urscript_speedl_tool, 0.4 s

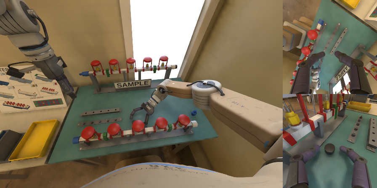R -39 554 256, -68 50 -54, -62 0 79, 54, tips 0 -35 146, 0 35 146. L -272 274 250, 0 100 0, -63 0 78, 25, tips 0 21 146, 0 -21 146. Base. Camera 586, 0 75 66, 100 0 0

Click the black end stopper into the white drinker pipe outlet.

speedl(in_tool([-0.004, -0.001, 0.002, 0.00, 0.00, 0.00]), a=5) # right
rq_move(145) # right
set_thumb([0.000, 0.000, 0.000]) # right
set_index([0.000, 0.000, 0.000]) # right
speedl(in_tool([0.000, 0.000, 0.000, 0.00, 0.00, 0.00]), a=5) # left
rq_move(203) # left
set_thumb([0.000, 0.000, 0.000]) # left
set_index([0.000, 0.000, 0.000]) # left
set_base([0.000, 0.000, 0.000])
